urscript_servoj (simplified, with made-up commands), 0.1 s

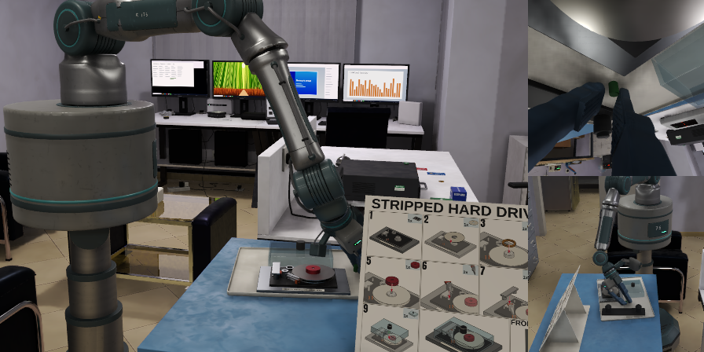R joints 53 80 72 65 43 -111, 535 -420 23, 54 31 -78, -14 95 28, 15. Torso joints 345. Base. Camera -5 -1391 450, 31 92 -22, 95 -32 1
servoj([0.9302, 1.3911, 1.2652, 1.1283, 0.7574, -1.9453])
rq_move(212)
set_torso([0.345])
set_base([0.000, 0.000, 0.0000])

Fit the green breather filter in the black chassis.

servoj([0.9302, 1.3916, 1.2660, 1.1288, 0.7570, -1.9465])
rq_move(235)
set_base([0.000, 0.000, -0.0001])
